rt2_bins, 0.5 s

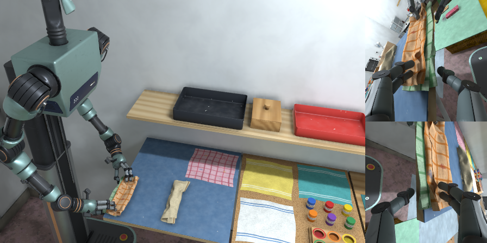R 211 -104 777, 63 52 -58, 68 0 73, 48, tips 0 -32 146, 12 31 146, -12 35 147. L 209 85 777, 53 -71 -47, -66 0 -75, 47, tips 0 31 146, 12 -31 147, -12 -34 147. Base. Camera 754 -1015 1975, -18 80 -56, 97 23 2

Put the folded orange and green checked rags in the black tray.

0 124 127 127 127 102 128 183 128 132 128 128 125 128 128 124 128 124 128 128 128 100 129 186 128 126 128 128 131 128 128 132 128 128 128 128
